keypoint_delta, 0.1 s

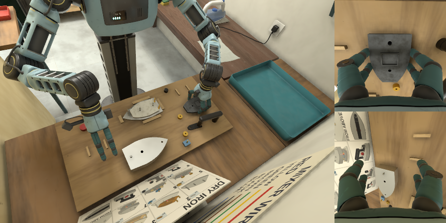R -150 572 224, 19 90 -39, -46 43 78, 112, tips 19 -64 131, 19 64 131, -19 64 131, -19 -64 131. L 241 669 496, 0 100 0, 50 0 -87, 77, tips 19 46 131, 19 -48 131, -19 -47 131, -19 46 131. Base. Camera 1507, 11 83 54, 99 -13 0

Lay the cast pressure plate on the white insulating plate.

R500500500498502504502498497t500500500i500500500m500500500r500500500 L501497500492499515507499487t500475498i500538495m500537495r500464495 B500500500
